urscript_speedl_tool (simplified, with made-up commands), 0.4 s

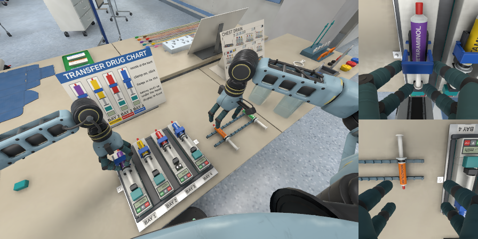R 172 430 340, 0 100 -1, -84 -1 -55, 70, tips 19 -43 131, 19 43 131, -19 43 131, -19 -43 131. L -210 494 186, 17 95 -26, 84 0 55, 37, tips 19 26 131, 19 -28 132, -19 -15 129, -19 14 129. Base. Camera 612, 0 79 61, 100 0 0

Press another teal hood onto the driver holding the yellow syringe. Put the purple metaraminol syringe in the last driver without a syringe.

right: speedl(in_tool([0.001, -0.008, 0.022, 0.00, 0.00, 0.00]), a=5)
right: rq_move(95)
right: set_thumb([0.000, 0.000, 0.000])
right: set_index([0.000, 0.000, 0.000])
right: set_middle([0.000, 0.000, 0.000])
right: set_ring([0.000, 0.000, 0.000])
left: speedl(in_tool([0.000, 0.000, 0.000, 0.00, 0.00, 0.00]), a=5)
left: rq_move(205)
left: set_thumb([0.000, 0.000, 0.000])
left: set_index([0.000, 0.000, 0.000])
left: set_middle([0.000, 0.000, 0.000])
left: set_ring([0.000, 0.000, 0.000])
set_base([0.000, 0.000, 0.000])
